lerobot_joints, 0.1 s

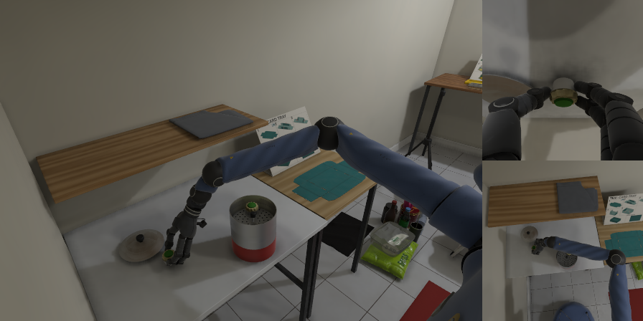R joints 102 16 -109 82 -42 15 2, 919 179 41, 16 52 -84, -96 29 0, 41, tips 0 -32 176, 15 30 177, -15 33 178. Torso joints 522. Base. Camera 198 529 851, 61 -62 -49, -73 -68 -3
{"j1.pos": 102.2, "j2.pos": 15.6, "j3.pos": -108.8, "j4.pos": 82.0, "j5.pos": -42.1, "j6.pos": 14.8, "j7.pos": 1.7, "grip.pos": 27, "thumb_x.pos": 0.0, "thumb_y.pos": -32.1, "thumb_z.pos": 175.7, "index_x.pos": 15.2, "index_y.pos": 29.6, "index_z.pos": 177.2, "middle_x.pos": -15.2, "middle_y.pos": 33.1, "middle_z.pos": 177.8, "t1.pos": 522.1, "forward.pos": 0.0, "left.pos": 0.0, "turn_left.pos": 0.0}

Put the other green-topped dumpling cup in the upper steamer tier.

{"j1.pos": 104.3, "j2.pos": 17.3, "j3.pos": -108.4, "j4.pos": 83.7, "j5.pos": -43.1, "j6.pos": 18.9, "j7.pos": -2.0, "grip.pos": 17, "thumb_x.pos": 0.0, "thumb_y.pos": -15.9, "thumb_z.pos": 170.9, "index_x.pos": 15.2, "index_y.pos": 18.7, "index_z.pos": 174.4, "middle_x.pos": -15.2, "middle_y.pos": 17.8, "middle_z.pos": 174.1, "t1.pos": 522.2, "forward.pos": 0.0, "left.pos": 0.0, "turn_left.pos": 0.0}
